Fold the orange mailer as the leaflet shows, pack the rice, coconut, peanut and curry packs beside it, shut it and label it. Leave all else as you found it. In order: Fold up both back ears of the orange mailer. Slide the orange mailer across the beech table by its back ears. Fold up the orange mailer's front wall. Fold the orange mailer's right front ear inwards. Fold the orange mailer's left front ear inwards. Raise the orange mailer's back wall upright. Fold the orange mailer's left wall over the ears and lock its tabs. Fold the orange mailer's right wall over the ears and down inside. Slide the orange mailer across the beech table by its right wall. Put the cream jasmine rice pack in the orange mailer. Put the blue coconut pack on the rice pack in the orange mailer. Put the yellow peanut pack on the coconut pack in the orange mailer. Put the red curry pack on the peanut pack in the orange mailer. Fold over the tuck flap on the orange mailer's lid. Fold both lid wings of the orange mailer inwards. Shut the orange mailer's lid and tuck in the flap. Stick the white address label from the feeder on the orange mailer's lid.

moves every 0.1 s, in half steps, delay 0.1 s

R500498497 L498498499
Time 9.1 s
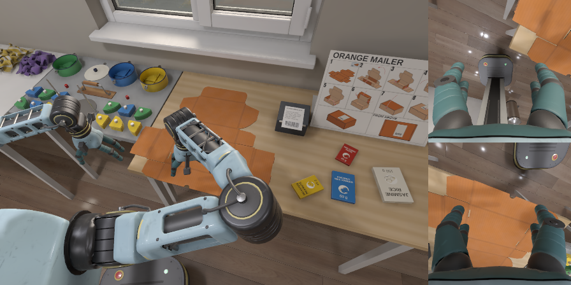C554 R471674348500600500400500493112t519434631i519566631m481566631r481434631e509602284 L392671361500600500600500507112t519566631i519434631m481434631r481566631e319626340

B502497497
B506488489
R500500500 L501500498 B512477479
B517466469
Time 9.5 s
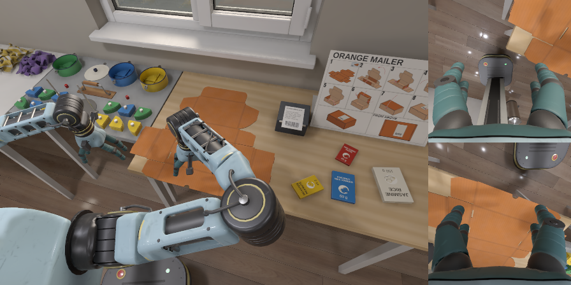C554 R477673348501600500400501496112t519434631i519566631m481566631r481434631e515602283 L398671363501600500600499504112t519566631i519434631m481434631r481566631e326626345

B521457460
B525449454
B527445450
B527443448
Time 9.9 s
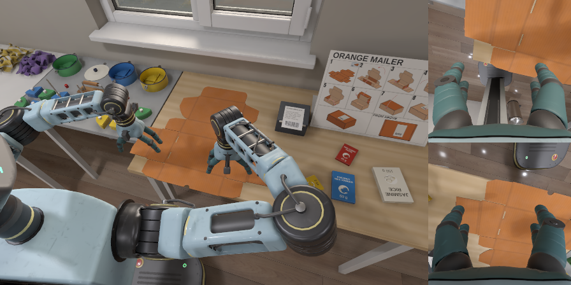C554 R510674347500600500400500510112t519434631i519566631m481566631r481434631e537602277 L434671372500600500600500491112t519566631i519434631m481434631r481566631e359626363

B527444449
B525447452
B522453457
B519462464
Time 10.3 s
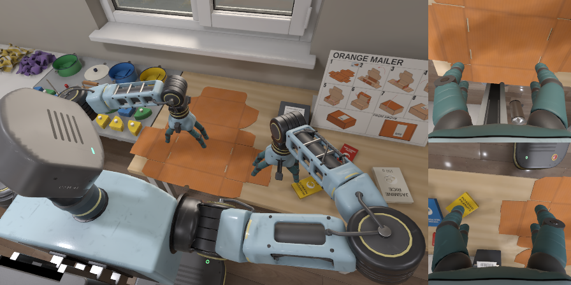C554 R541674341500600500403500522112t519434631i519566631m481566631r481434631e556602269 L469671376500600500597500478112t519566631i519434631m481434631r481566631e388626375

B515472474
B509483484
hold
hold
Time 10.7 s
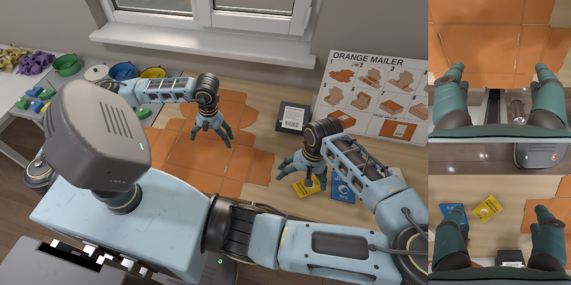C554 R557674336500600500404500529112t519434631i519566631m481566631r481434631e569602263 L487671376500600500596500471112t519566631i519434631m481434631r481566631e410626382

hold
hold
hold
hold
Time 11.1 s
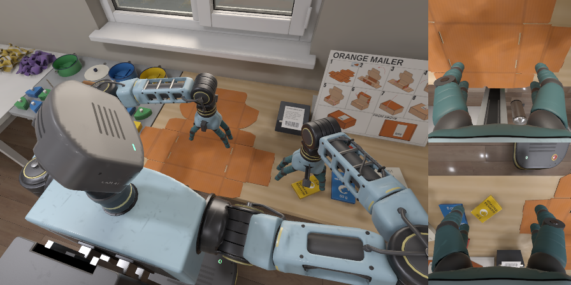C554 R556674336500600500404500529112t519434631i519566631m481566631r481434631e569602262 L486671376500600500596500471112t519566631i519434631m481434631r481566631e410626382

hold
hold
hold
R502500507506500499500
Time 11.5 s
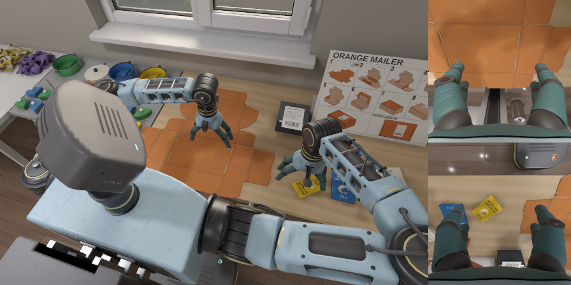C554 R556674336500600500404500529112t519434631i519566631m481566631r481434631e569602262 L486671376500600500596500471112t519566631i519434631m481434631r481566631e410626382

R508502526514502498500
R517500552530504497500e507522498
R523494581546504494500e509534494
R529484610562502493500e511542495
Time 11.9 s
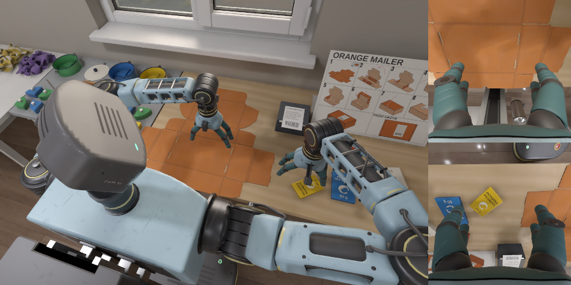C554 R558674342501600510405498530112t519434631i519566631m481566631r481434631e569604262 L486671376500600500596500471112t519566631i519434631m481434631r481566631e410626382

R530470636576500491500e513550499
R528448659591496490500e514556505
R516418672604490489500e515564511
R495386677616480490500e516570519
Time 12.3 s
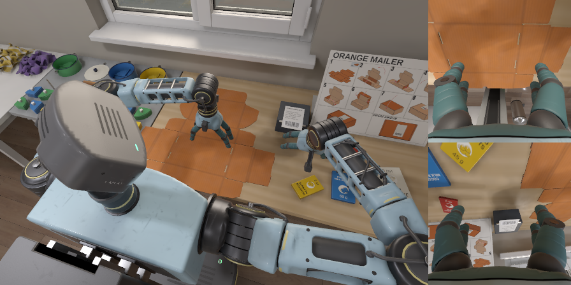C554 R564667370505581558404489525112t519434631i519566631m481566631r481434631e572615263 L486671376500600500596500471112t519566631i519434631m481434631r481566631e410626382

R461354669623468491500
R422328648627452486500
R392316617626438473500e512562558
R379328580619428453500
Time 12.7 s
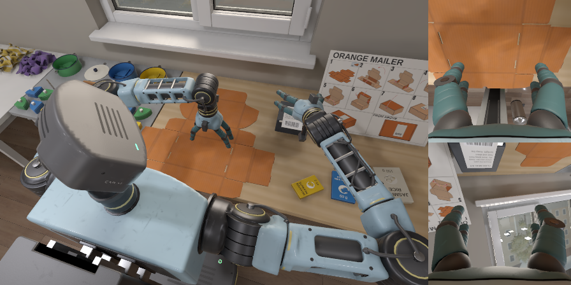C554 R555640398490525596401490493112t519434631i519566631m481566631r481434631e574627270 L486671376500600500596500471112t519566631i519434631m481434631r481566631e410626382

R373360546608424430500
R363404519595424413500e500538582
R348454498582422404500
R343512482568418396500
